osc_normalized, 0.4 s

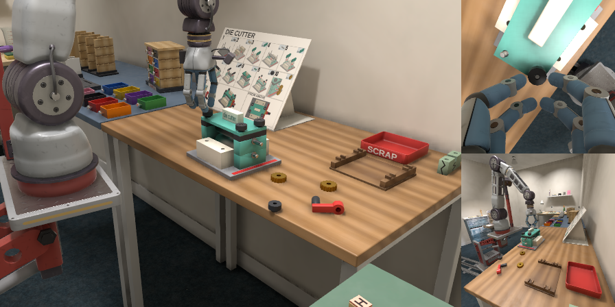R 671 62 961, 0 0 -100, -74 -68 0, 28, tips 17 -23 146, 18 22 146, -18 10 143, -18 -10 142. Base. Camera 182 -938 1279, 46 80 -38, 87 -50 0

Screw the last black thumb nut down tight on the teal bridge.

[-0.001, -0.197, 0.229, 0.002, -0.003, 0.254, 0.28, 0.000, -0.022, -0.001, 0.000, 0.022, 0.008, 0.000, 0.085, 0.018, 0.000, -0.085, 0.018, 0.000, 0.000, 0.000]
